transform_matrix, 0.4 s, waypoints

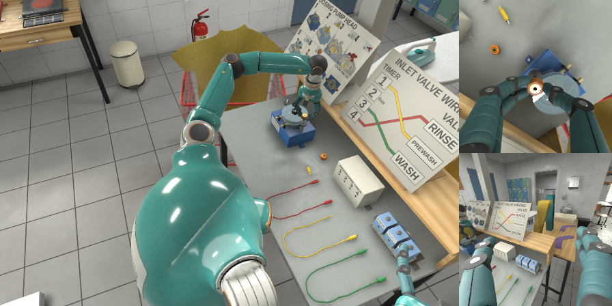R 376 -366 427, 88 47 -7, 48 -88 4, 126, tips 0 -75 146, 12 74 147, -12 74 147. L 528 363 164, -1 1 -100, -68 73 1, 18, tips 0 19 145, 12 -16 146, -12 -17 147. Base. Camera -79 -435 1050, 21 61 -76, 94 -34 -1
right matrix: 0.042 0.476 0.879 0.376 0.069 -0.879 0.472 -0.366 0.997 0.041 -0.070 0.427; gripper: 0.126; thumb: 0.000 -0.075 0.146; index: 0.012 0.074 0.147; middle: -0.012 0.074 0.147
left matrix: -0.734 -0.680 -0.010 0.528 -0.680 0.734 0.005 0.363 0.004 0.010 -1.000 0.164; gripper: 0.018; thumb: 0.000 0.019 0.145; index: 0.012 -0.016 0.146; middle: -0.012 -0.017 0.147
base: 0.000 0.000 0.000

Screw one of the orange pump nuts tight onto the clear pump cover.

right matrix: 0.044 0.478 0.878 0.375 0.066 -0.878 0.474 -0.366 0.997 0.037 -0.070 0.427
left matrix: -0.742 -0.671 -0.009 0.528 -0.671 0.741 0.007 0.363 0.002 0.011 -1.000 0.160; gripper: 0.004; thumb: 0.000 0.007 0.141; index: 0.012 -0.007 0.143; middle: -0.012 -0.008 0.143
